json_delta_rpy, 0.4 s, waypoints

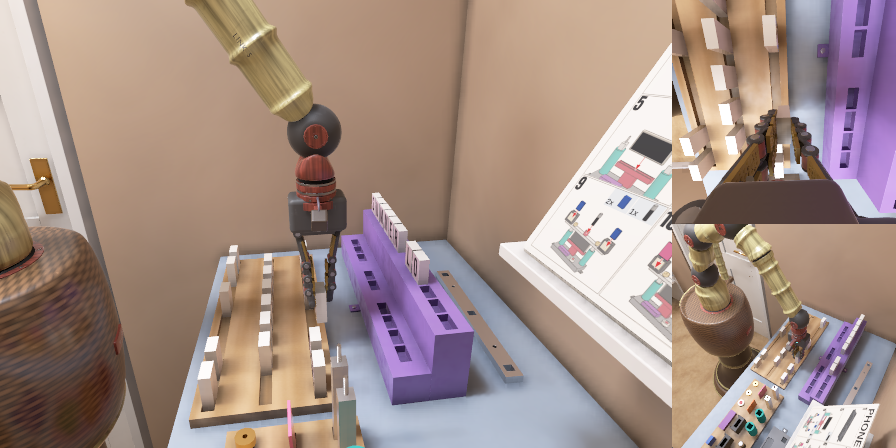R 556 -104 920, 0 0 -100, 98 -18 0, 17. Base. Camera 395 -714 1303, 28 88 -38, 95 -31 -2

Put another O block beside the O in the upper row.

{"arm": {"position": {"x": 118.5, "y": -71.9, "z": 77.7}, "rotation": {"roll": 0.2, "pitch": 0.3, "yaw": 0.0}, "grip": 0.09}}
